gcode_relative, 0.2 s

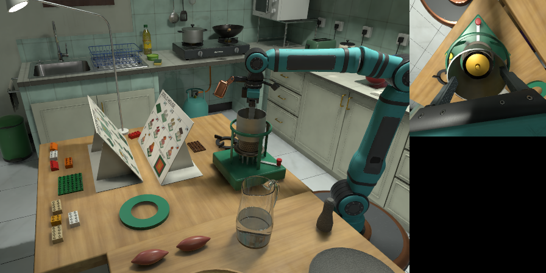R 353 -371 276, 0 0 -100, 83 56 0, 95. Base. Camera 1370 300 811, -65 -60 -47, -68 74 1

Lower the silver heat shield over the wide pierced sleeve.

G91 G1 X-0.8 Y0.2 Z-25.3 A0.0 B0.0 C0.0 S98.1
